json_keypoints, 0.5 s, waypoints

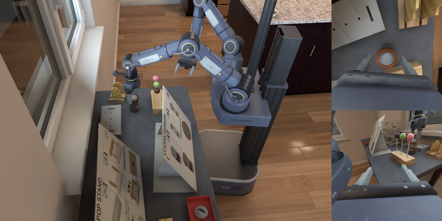R 353 -96 98, 22 96 -17, 98 -22 0, 84. L 622 164 102, 0 0 -100, -21 -98 0, 80. Base. Camera 344 1258 1058, 6 -72 -69, -100 -9 0
{"right": {"points": [327.3, -211.8, 118.5, 302.6, -85.0, 98.3, 404.0, -107.9, 98.0]}, "left": {"points": [621.6, 163.8, 221.5, 611.3, 115.1, 101.4, 632.1, 213.1, 101.7]}, "base": [0.0, 0.0, 0.000]}

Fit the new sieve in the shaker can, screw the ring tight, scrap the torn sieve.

{"right": {"points": [327.2, -211.9, 118.6, 302.5, -85.0, 98.4, 403.9, -107.9, 98.0]}, "left": {"points": [587.7, 166.1, 315.9, 577.5, 117.5, 195.7, 598.3, 215.5, 196.1]}, "base": [0.0, 0.0, -0.001]}
